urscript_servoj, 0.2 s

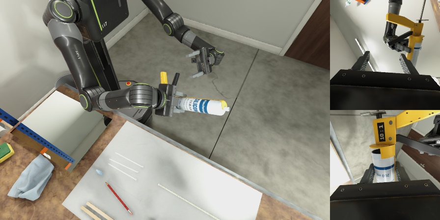R joints 43 33 83 68 -90 10, 671 -251 1023, 41 62 -67, -29 79 55, 50. L joints 61 -3 28 116 -92 -41, 628 -93 1066, -25 -90 35, 51 -43 -75, 76. Torso joints 698. Camera 818 -630 1612, -27 46 -85, 87 50 -1
servoj([0.7589, 0.5771, 1.4443, 1.1938, -1.5655, 0.1743]) # right
rq_move(140) # right
servoj([1.0581, -0.0524, 0.4889, 2.0175, -1.6124, -0.7159]) # left
rq_move(79) # left
set_torso([0.698])

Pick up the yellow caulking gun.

servoj([0.7175, 0.5850, 1.5380, 1.3478, -1.5096, 0.1966]) # right
rq_move(232) # right
servoj([1.0554, -0.0526, 0.4945, 2.0168, -1.6110, -0.7134]) # left
